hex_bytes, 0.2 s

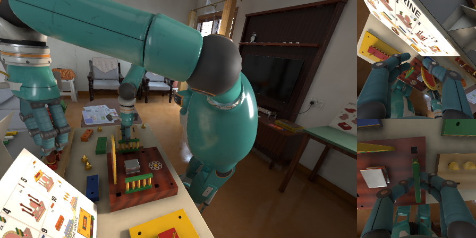R -196 415 676, -3 100 3, -38 -4 92, 8, tips 0 -12 145, 12 13 146, -12 14 146. L -238 196 280, 0 100 -1, -88 0 48, 25, tips 0 22 146, 12 -20 147, -12 -21 147. Base. Camera 539, 5 38 92, 99 -12 0

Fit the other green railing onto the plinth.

8017FF86C800800800FFF800800800800800800800800800800800800800800800CCA800800800800800800800800800800800800
